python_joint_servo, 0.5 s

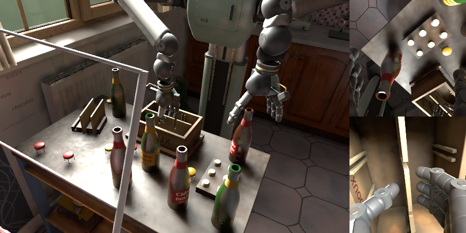R joints 101 11 -120 96 -62 15 -6, 470 -37 103, -13 0 -99, -99 1 13, 23, tips 0 -21 145, 23 19 147, 0 19 147, -23 20 147. L joints 126 44 -126 101 -75 22 -83, 541 300 276, 1 -1 -100, 72 -70 1, 126, tips 0 76 145, 23 -74 147, 0 -74 147, -23 -74 147. Torso joints 730. Base. Camera 1217 378 702, -73 -37 -57, -48 87 5
right.servo_j([1.756, 0.192, -2.099, 1.677, -1.075, 0.261, -0.098])
right.gripper.move(0.023)
right.move_thumb(0.000, -0.021, 0.145)
right.move_index(0.023, 0.019, 0.147)
right.move_middle(0.000, 0.019, 0.147)
right.move_ring(-0.023, 0.020, 0.147)
left.servo_j([2.192, 0.770, -2.202, 1.755, -1.312, 0.387, -1.445])
left.gripper.move(0.126)
left.move_thumb(0.000, 0.076, 0.145)
left.move_index(0.023, -0.074, 0.147)
left.move_middle(0.000, -0.074, 0.147)
left.move_ring(-0.023, -0.074, 0.147)
torso.move(0.730)
base.move(0.000, 0.000, 0.000)

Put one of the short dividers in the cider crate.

right.servo_j([1.810, 0.293, -2.060, 1.740, -1.122, 0.287, -0.012])
right.move_thumb(0.000, -0.022, 0.145)
right.move_index(0.023, 0.020, 0.147)
right.move_middle(0.000, 0.020, 0.147)
left.servo_j([2.191, 0.768, -2.202, 1.755, -1.313, 0.388, -1.443])
